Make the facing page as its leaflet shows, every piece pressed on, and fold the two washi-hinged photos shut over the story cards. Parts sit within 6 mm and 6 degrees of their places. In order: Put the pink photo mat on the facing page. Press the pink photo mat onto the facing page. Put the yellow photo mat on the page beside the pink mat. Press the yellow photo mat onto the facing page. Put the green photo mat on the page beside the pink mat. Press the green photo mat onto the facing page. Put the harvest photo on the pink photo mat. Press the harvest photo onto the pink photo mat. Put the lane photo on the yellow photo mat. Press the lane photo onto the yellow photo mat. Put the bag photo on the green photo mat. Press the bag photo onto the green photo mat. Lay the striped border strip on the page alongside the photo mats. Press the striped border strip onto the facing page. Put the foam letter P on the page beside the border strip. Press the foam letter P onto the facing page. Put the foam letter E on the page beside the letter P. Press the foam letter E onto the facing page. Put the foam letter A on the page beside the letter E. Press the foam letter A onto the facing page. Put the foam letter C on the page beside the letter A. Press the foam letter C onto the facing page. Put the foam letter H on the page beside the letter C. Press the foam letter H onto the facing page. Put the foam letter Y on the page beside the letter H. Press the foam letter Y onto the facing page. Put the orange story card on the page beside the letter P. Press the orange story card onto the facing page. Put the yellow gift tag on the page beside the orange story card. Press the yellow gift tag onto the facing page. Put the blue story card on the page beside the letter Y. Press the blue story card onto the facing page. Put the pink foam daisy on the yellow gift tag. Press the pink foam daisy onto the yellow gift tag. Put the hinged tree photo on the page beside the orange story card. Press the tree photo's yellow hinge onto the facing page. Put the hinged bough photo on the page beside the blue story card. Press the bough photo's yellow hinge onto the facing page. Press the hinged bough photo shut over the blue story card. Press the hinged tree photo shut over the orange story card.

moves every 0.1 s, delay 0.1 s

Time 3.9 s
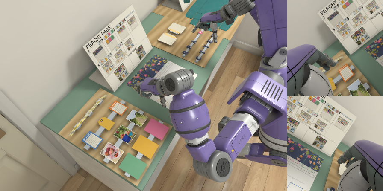C555 R572663449500600500420500560072t515488623i515606624m506544575r490540566e628640495 L510672363500600500580500440096t515512623i523394624m506394625r490460566e558669297

B490487573
B489487575
B489487577
B490488573
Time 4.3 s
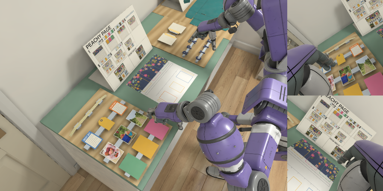C555 R567663432500600500409500542072t515488623i515606624m506544575r490540566e612640489 L524672336500600500591500458096t515512623i523394624m506394625r490460566e585669280

B491488569
B492490561
B493492551
B495494539
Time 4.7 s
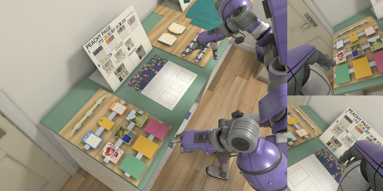C555 R565663415500600500403500522072t515488623i515606624m506544575r490540566e597640480 L542672312500600500597500478096t515512623i523394624m506394625r490460566e613669270

B497496525
B498498511
hold
hold
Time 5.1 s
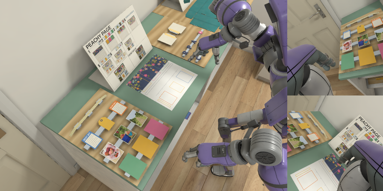C555 R565663408500600500401500514072t515488623i515606624m506544575r490540566e592640475 L551672303500600500599500486096t515512623i523394624m506394625r490460566e625669268

hold
hold
hold
R501501498498500499500
R503504495495500497500
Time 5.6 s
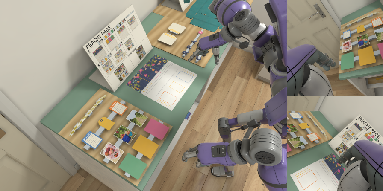C555 R565663408500600500401500514072t515488623i515606624m506544575r490540566e592640476 L551672303500600500599500486096t515512623i523394624m506394625r490460566e625669268

R506507492490500494500e501506506
R509509488486499491500e502508509
R513509484481500488500e502512511
R517507481477501485500e502516512
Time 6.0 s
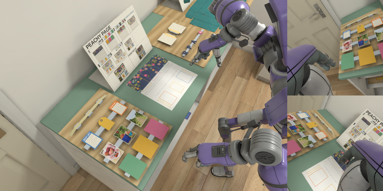C555 R567665405506599490401507514072t515488623i515606624m506544575r490540566e592643478 L551672303500600500599500486096t515512623i523394624m506394625r490460566e625669268

R521504478474502482500e503518514
R524500476470504478500e505520517
R527492476466506473500e507522518
R528483478464508468500e508525518
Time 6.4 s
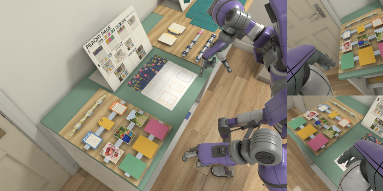C555 R576667395527586457406534509072t515488623i515606624m506544575r490540566e594650483 L551672303500600500599500486096t515512623i523394624m506394625r490460566e625669268

R527473481462510464500e510528519
R522462486461512459500e513529521
R515452494460514453500e516529521
R505445503460515448500e518529520
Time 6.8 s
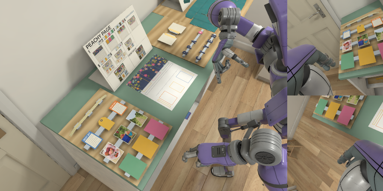C555 R588657385548534419433573491072t515488623i515606624m506544575r490540566e598660491 L551672303500600500599500486096t515512623i523394624m506394625r490460566e625669268

R493442514461514445500e521528521
R480444526461514442500e524527520
R467449538461513438500e527526520
R456460548461512437500e528524518
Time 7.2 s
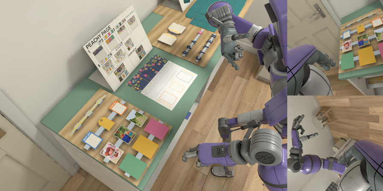C555 R586628389516446417500584446072t515488623i515606624m506544575r490540566e606671500 L551672303500600500599500486096t515512623i523394624m506394625r490460566e625669268

R446475556461511436500e529522517
R443492560461510437500
R443510564461510438500
R445527566461511439500
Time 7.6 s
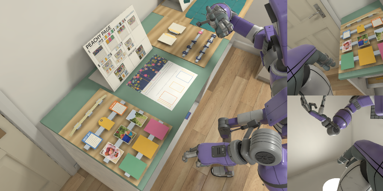C555 R562615412441431458540520411072t515488623i515606624m506544575r490540566e618679507 L551672303500600500599500486096t515512623i523394624m506394625r490460566e625669268

R453542563462511442500
R463554558463512445500
R474562553465513448500
R485567548467515450500e525501507
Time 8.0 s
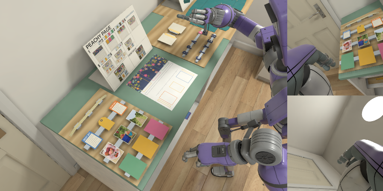C555 R542630437402482492516452414072t515488623i515606624m506544575r490540566e631682512 L551672303500600500599500486096t515512623i523394624m506394625r490460566e625669268

R496569542469516454500
R506565534473516459500
R513559529477516463500
R519554524481516466500e516494503
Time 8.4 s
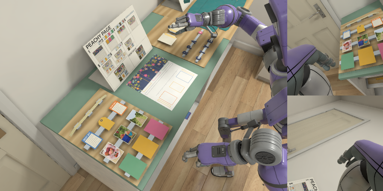C555 R537661457413549504456427447072t515488623i515606624m506544575r490540566e642682515 L551672303500600500599500486096t515512623i523394624m506394625r490460566e625669268

R521548519484515470500e514496503
R522540515487513474500e511496502
R520531511490511479500
R517522508493509484500
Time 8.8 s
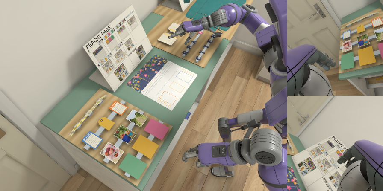C555 R548686467449586501415450482072t515488623i515606624m506544575r490540566e648679517 L551672303500600500599500486096t515512623i523394624m506394625r490460566e625669268

R513517506495507488500
R508510504497504493500
hold
hold
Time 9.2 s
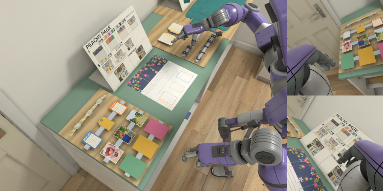C555 R554694469465594498406465495072t515488623i515606624m506544575r490540566e651677517 L551672303500600500599500486096t515512623i523394624m506394625r490460566e625669268

hold
hold
R496501500t500501500i500499500 L498498505501501502500t500498500i500505501m500502500
R491502501499499500500t500507502i500493502 L496497511502502505500t500493501i500510501m500507500
R486505501498498500500t500512501i500488501 L493502518503504507500t500488501i500514501m500512500
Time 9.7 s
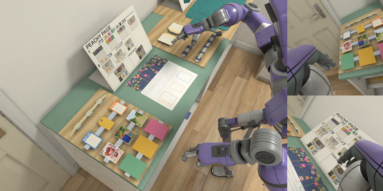C555 R554694469466594498406466495071t515488623i515605624m506544575r490540566e650678517 L551671304499600500599501485096t515512623i523396625m506394625r490460566e625668268

R484508501498498501500t500515501i500485501 L491511521503505508500t500485501i501512500m500512500
R484510501498497501500t500511500i500488500 L491517522503505509500t500488500i501511500m500512500
R484512502497497501500t500510500i500488500 L491519523504504509500t500488500i500511500m500512500
R484512502497498501500t500511500i500488500 L491519522504504509500t500487500i500512500m500512500
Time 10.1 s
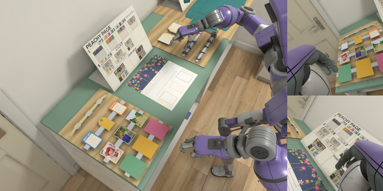C555 R547697470466594494407465493048t515504625i515589625m506544575r490540566e646682516 L547675312488599505597513479070t515496624i524413626m506409625r490460566e624674268

R484512502498498501500t500511500i500488500 L492520521503505509500t500487500i500512500m500512500
R484512502498498501500t500510500i500488500 L492521521503505509500t500490500i500512500m500512500
R484512502497498501500t500509500i500488500 L492521521504505509500t500491500i500512500m500512500
R484512501497498501500t500509500i500495500 L492522521504505510500t500491500i500506500m500511500
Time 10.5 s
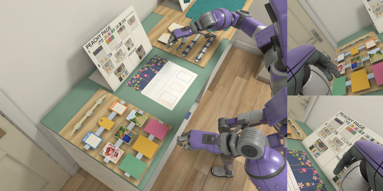C555 R541702470465593490407464491028t515516625i515574626m506544574r490540566e642687514 L543683322476596510593526474039t515481624i524428626m506425625r490460566e623686270

R484512502498497501500t500510500i500495500 L492522520504505510500t500492500i500504500m500505500
R484512502498497501500t500504499i500493499m500500499 L492522520503505509500t500496500m500504500
R485512501498498501500t501516495i502479494m500500497r500500498 L492522519503504509500t500498499i500503499m500502499
R485512501498498501500t500501500i500499500m500499500r501500500 L492523519504504509500t501492497i499505498m500506498r500499498
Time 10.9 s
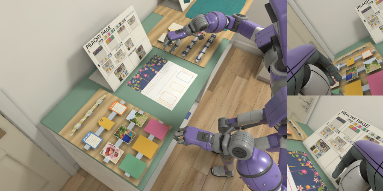C555 R534707471465592485408463488013t515527625i516565625m506544574r490540566e639692512 L539692331464592517586540469022t515472625i524435626m506434625r490460566e625699275

R485512502497498501500t501511498i501493498m500500499r500500499 L492522519504505509500t500499500i500499500m501500500r500499500
R484512502497498501500t499495502i498510503m500500502r500500501 L492523520503505509500i500498501
R484512502498498501500 L492523519503505509500r500500501
R485512501498498500500 L493524518503505509500
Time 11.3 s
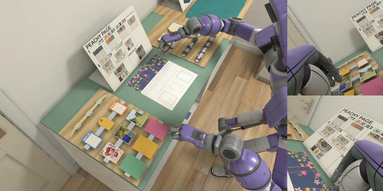C555 R527712471464591480409461487000t516535623i516556624m506543573r490540565e635695509 L535701339453585524578552466018t515469624i524436625m507436625r490459566e627711281

R485512501498498501500 L493524518504504509500
R485513502498497501500 L493525517504504509500
R486513502498497501500 L493524516503505509500
R488511502498498501500 L494522513503504507500
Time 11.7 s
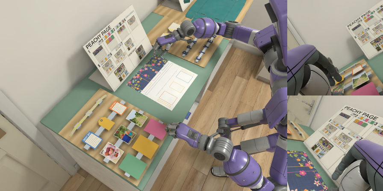C555 R521717471464590476410460485009t515529624i515563626m506544575r490540566e630699506 L531711347445577532568564464020t515471624i524436626m507436625r490459566e632721287

R491509501498499501500 L496518510503503506500
R495505500 L499509505
L500503501
hold
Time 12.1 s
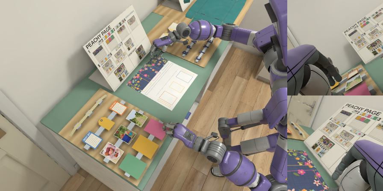C555 R517721472464589473410459484010t515529624i515563626m506544575r490540566e627701504 L529718352440571537560571463020t515471624i524436626m507436625r490459566e634724290

hold
L499511501504500498500
L499522501508500496500
L498526500510500495500
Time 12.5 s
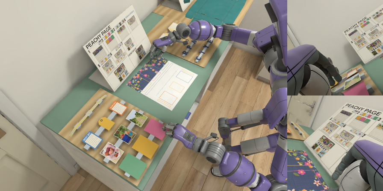C555 R517721472464589473410459484010t515529624i515563626m506544575r490540566e627701504 L529721352441570540562571466020t515471624i524436626m507436625r490459566e634724290

L497521500508500496500
L497514500505499498500
L498508501
L498504502
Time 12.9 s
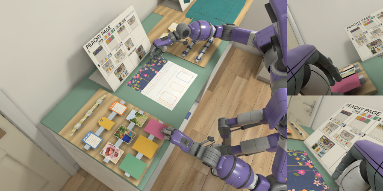C555 R517721472464589473410459484010t515529624i515563626m506544575r490540566e627701504 L528729352444569546565571474020t515471624i524436626m507436625r490459566e636724290

L497501502
L496500502
L495499503t500499500i500502500m500502500
L495499504498501501500t500496499i500503499r500500499
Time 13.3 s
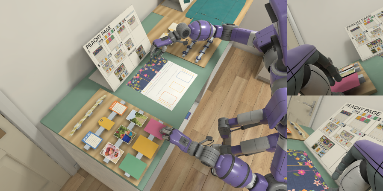C555 R517721472464589473410459484010t515529624i515563626m506544575r490540566e627701504 L527729353444569546565571473019t515470624i524436626m507436625r490459566e635725291

L496498504495501502500t500495499m499502499r500500497
L497499504492500504500i500502499
L499500504492500504500t500498501i500503501m500504501r500500501
L499499503493500503500m500503501
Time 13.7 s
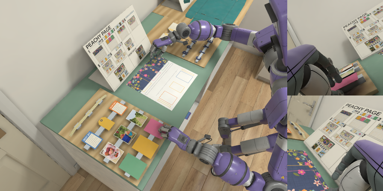C555 R517721472464589473410459484010t515529624i515563626m506544575r490540566e627701504 L525729355442570541562571467012t515466623i524439625m506438624r490459563e633726293

L498499502495500502500t500498500i500504500m500504500
L498499502t500495500i500506500m500506500
L499499501i500506500
L500494500t500496500i500506500m500505500
